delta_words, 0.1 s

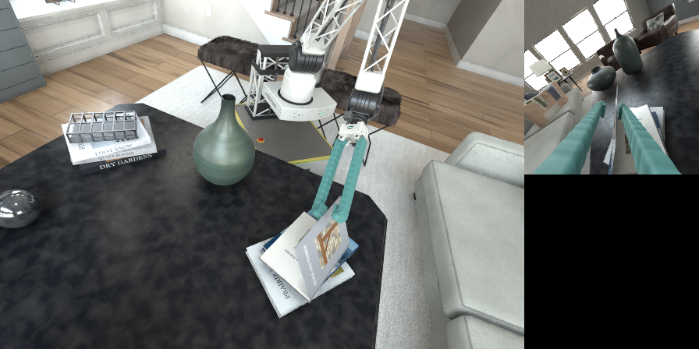R 294 593 470, -30 44 -85, -62 58 52, 39. Camera 1286, 11 70 70, 99 -16 0

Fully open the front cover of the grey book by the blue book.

R right 37 up 8 near 31 tipaway 5 tipleft 6
